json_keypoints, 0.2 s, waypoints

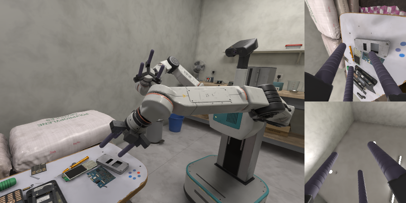R 692 -53 388, 25 76 59, -69 57 -45, 88. L 899 53 83, 39 -54 -75, -44 60 -66, 69. Camera 1034 517 361, -51 -83 -23, -86 51 6
{"right": {"points": [662.5, -144.9, 317.1, 729.6, -84.0, 412.6, 655.3, -22.2, 364.3]}, "left": {"points": [852.1, 117.4, 172.6, 879.5, 79.8, 53.4, 918.9, 26.3, 112.5]}}

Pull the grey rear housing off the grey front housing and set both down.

{"right": {"points": [666.8, -150.1, 313.2, 745.7, -101.6, 406.6, 676.3, -29.8, 365.5]}, "left": {"points": [857.4, 111.3, 158.9, 885.7, 73.4, 40.0, 924.7, 20.1, 99.5]}}
